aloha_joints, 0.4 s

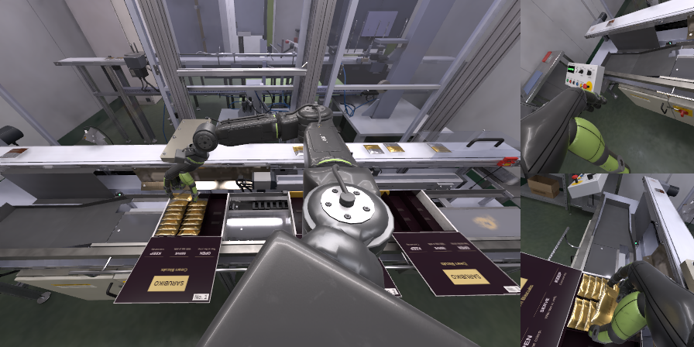R joints 79 66 -87 107 93 -48 22, 467 -211 173, -22 32 -92, 92 39 -8, 46, tips 16 4 124, 14 86 125, 6 44 68, -10 41 61, -22 40 55. L joints 82 59 -50 120 72 -100 52, 448 252 360, 0 0 -100, -100 0 0, 96, tips 15 12 123, 21 -106 124, 4 -106 125, -13 -107 122, -28 -104 102. Torso joints 389. Base. Head -56 45. Camera 66 -69 625, 40 -59 -71, -83 -56 0
[1.439, 1.031, -0.872, 2.095, 1.249, -1.750, 0.899, 1.00, 0.015, 0.012, 0.123, 0.021, -0.106, 0.124, 0.004, -0.106, 0.125, -0.013, -0.107, 0.122, -0.028, -0.104, 0.102, 1.386, 1.152, -1.520, 1.863, 1.628, -0.830, 0.382, 0.48, 0.016, 0.004, 0.124, 0.014, 0.086, 0.125, 0.006, 0.044, 0.068, -0.010, 0.041, 0.061, -0.022, 0.040, 0.055, 0.389, 0.000, 0.000, 0.000, -0.976, 0.785]

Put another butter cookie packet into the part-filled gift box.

[1.436, 1.035, -0.871, 2.091, 1.249, -1.744, 0.893, 1.00, 0.015, 0.012, 0.123, 0.021, -0.106, 0.124, 0.004, -0.106, 0.125, -0.013, -0.107, 0.122, -0.028, -0.104, 0.102, 1.387, 1.146, -1.521, 1.861, 1.624, -0.832, 0.387, 0.33, 0.015, 0.009, 0.124, 0.015, 0.082, 0.125, 0.006, 0.044, 0.069, -0.010, 0.041, 0.061, -0.021, 0.040, 0.055, 0.389, -0.060, -0.039, 0.000, -0.973, 0.785]
